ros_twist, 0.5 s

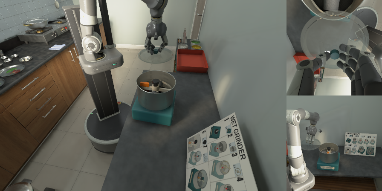R 351 324 350, -18 14 -97, -62 -79 0, 27, tips 0 -24 176, 30 23 178, 0 26 179, -30 20 177. Base. Camera 1068 -176 727, -66 36 -66, 50 86 -3

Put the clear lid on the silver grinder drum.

twist: {linear: {x: 0.184, y: -0.116, z: 0.011}, angular: {x: -0.01, y: -0.01, z: -0.12}}
gripper: {position: 0.011}
thumb: {thumb_x: 0.000, thumb_y: 0.004, thumb_z: -0.001}
index: {index_x: 0.000, index_y: -0.002, index_z: 0.000}
middle: {middle_x: 0.000, middle_y: -0.003, middle_z: 0.000}
ring: {ring_x: 0.000, ring_y: -0.002, ring_z: 0.000}
cmd_vel: {linear: {x: 0.000, y: 0.000}, angular: {z: 0.000}}
